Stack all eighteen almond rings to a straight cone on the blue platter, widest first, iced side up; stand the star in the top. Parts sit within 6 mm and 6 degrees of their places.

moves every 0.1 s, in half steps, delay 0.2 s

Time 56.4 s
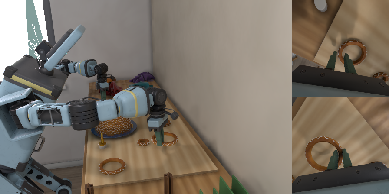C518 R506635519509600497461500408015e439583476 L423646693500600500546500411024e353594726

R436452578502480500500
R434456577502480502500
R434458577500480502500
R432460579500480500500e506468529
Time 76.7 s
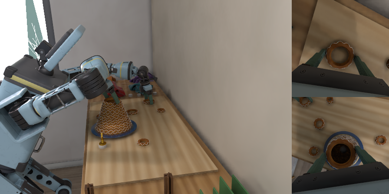C518 R449612595533591526562500422092e443563503 L500653694516599506533500406092e414593696

L500500500500500500496
hold
L500500500500500500496
hold
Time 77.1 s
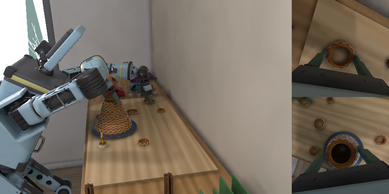C518 R449612595533591526562500422105e443563503 L500653694516599506533500406084e414593696

R500498500 L500498500500500500496
R500488500 L500486500500500500505
R503476496 L499474496
R517470480500504502500 L488466474500502500500
R536470461497508504496e489494466 L475462450500506500500e484468516
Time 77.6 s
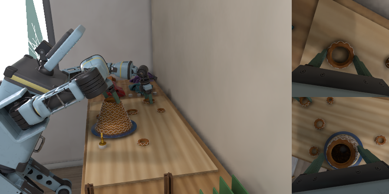C518 R449611595533591526562500422105e442562503 L500651694516598506533500406082e414592696

R553474441497512506500e487498454 L466454430500508500500
R563480430497514508496 L459446421500508502500
R565494427495514509496 L460444417500508502500
R567510427495514509500 L460444417500510502500
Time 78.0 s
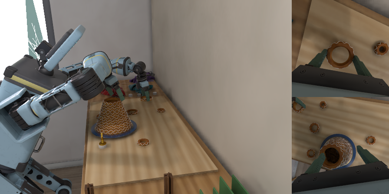C518 R460604583531592522556501417100e440562494 L493640680517598505528500404082e410584699

R565524431495514507496 L460442417500510500500
R561538432495514507500 L460442417500508500500
R556552437495514507496 L458444415498508502500
R551564443495514507500e500530476 L458446415498510502500
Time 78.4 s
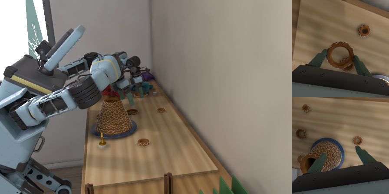C518 R472607570527595517548502412093e439566487 L485629665517598505522501402082e408579700

R546574450495514507496e501528482 L460448415500510500500
R539580455497514508500 L458448415500508500500
R532584460497516508496 L456450413500508502500e511464469
R525586467495514507500 L457456411500510502500e511462465
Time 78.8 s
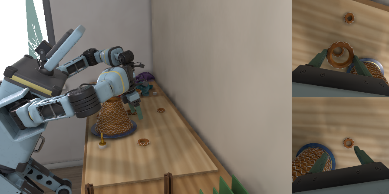C518 R484624557522597510537501407085e439575481 L475616644518598503515501401082e409571695

R517580478495512505496 L457460409500510500500e512464461
R510566487497510506500 L457464411500510500500e514468458
R505546493497506504496 L453468408500508502500e515470454
R503528496500504502500 L453476406498508502500e515472452
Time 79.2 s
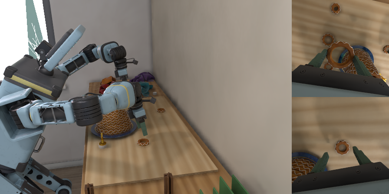C518 R488641552518598506528500404077e441583481 L465607625518598502508501400082e412563687

R500516498500502500497 L451488404498510500500
R500504500 L453494406500510500500
L459506419500508500500
L469512435500506500500
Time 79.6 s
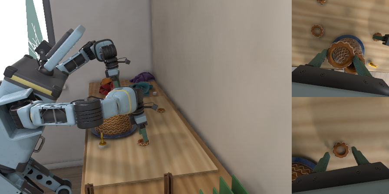C518 R489645551517598505526500404070e442584481 L455604604517598501501501400082e416557675

L478516454
L486512472498502502500
L494506487498502500500
L498502498
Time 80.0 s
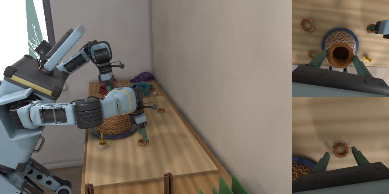C518 R489645551517598505526500404070e442584481 L449607594517599500498501400082e418557667

hold
hold
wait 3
L500506500
L498512500
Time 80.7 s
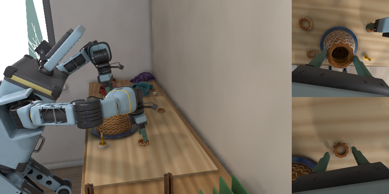C518 R489645551517598505526500404070e442584481 L449607593518598500498500400082e418557667

L498514500
L500512500
hold
L500502500500500500514
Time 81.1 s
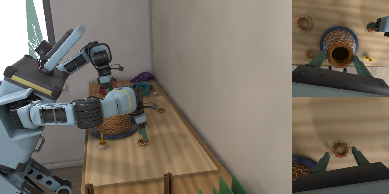C518 R489645551517598505526500404070e442584481 L449610593518598500498500400082e419558668

hold
hold
hold
hold
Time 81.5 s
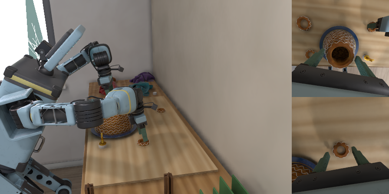C518 R489645551517598505526500404070e442584481 L449610593518598500498500400096e419558668

L500488500
L501476504
L510470528
L522470556500498500496
L533474578
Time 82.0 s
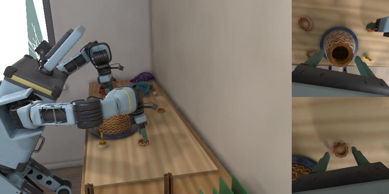C518 R489645551517598505526500404070e442584481 L449607594518598500497500400096e418557669

L537482590500496502496e475506557
L539496595
L539510595500498500500
L537528592502498500500
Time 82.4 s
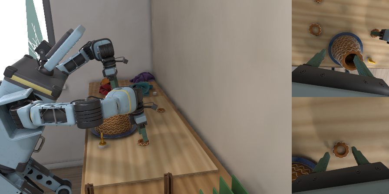C518 R489645552517598505526500404070e442584481 L456602611517599500500500400088e413559682

L536542586502496500500
L533556580
L530568573500496498500
L525578564e487540536
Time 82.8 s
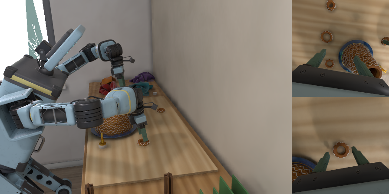C518 R489645552517598505526500404070e442584481 L464609631517599501502500400088e409567693

L522584556500496500500e490538529
L519588547
L516592541500498500500
L512582530500498500500
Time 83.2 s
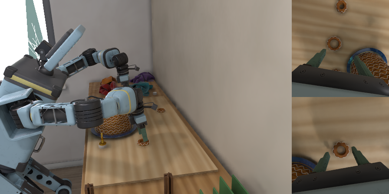C518 R489645551517598505526500404070e442584481 L470626644517599501504500400088e407576700

L507568519
L503548508500498498500
L502532502
L500516502
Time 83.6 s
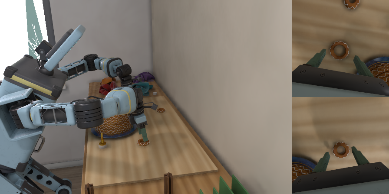C518 R489645552517598505526500404070e442584481 L472643650517599501505500400088e407584702

hold
hold
hold
hold
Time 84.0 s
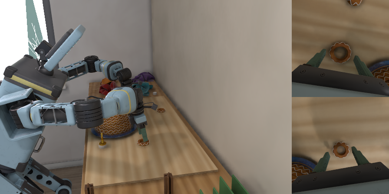C518 R489645551517598505526500404070e442584481 L472646650517598501506500400088e407585702

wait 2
L500514498
L500528498
L500532498e507510497
L500526500500500500496e505504497
L500516500
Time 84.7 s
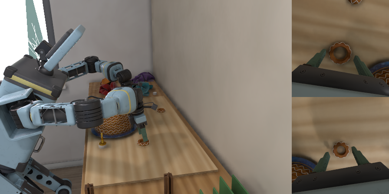C518 R489645551517598505526500404070e442584481 L472649650517598501506500400088e407586702

L500508500500500500496
hold
hold
L500500500500500500496
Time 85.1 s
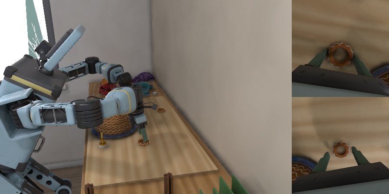C518 R489645551517598505526500404070e442584481 L472652650517599501506500400083e408587702

hold
L500500500500500500496
hold
L500500500500500500496
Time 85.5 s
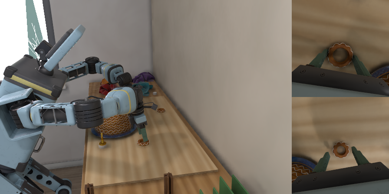C518 R489645551517598505526500404070e442584481 L472652650517599501506500400079e408587702

hold
L500498500500500500496
L500488500
L500472498500500500496
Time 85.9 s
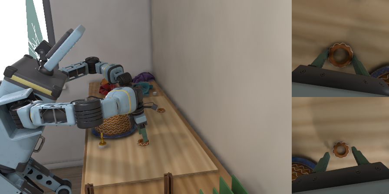C518 R489645551517598505526500404070e442584481 L472652650517599501506500400073e408587702

L496452489
L491436480500502500505
L489420468
L484412459500502502500
